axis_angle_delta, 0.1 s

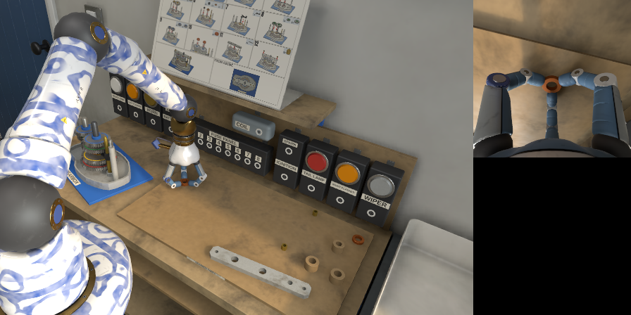R 553 106 8, 0 0 -100, 96 -29 0, 25, tips 0 -21 132, 18 10 132, -18 10 132. Base. Camera -122 -467 685, 72 43 -55, 54 -84 7

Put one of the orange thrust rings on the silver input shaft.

position: -0.3 0.1 0.5; gripper: 1.0; thumb: 0.0 0.2 -0.1; index: -0.6 -0.3 -0.2; middle: 0.5 -0.2 -0.2
base: 0.0 0.0 0.0
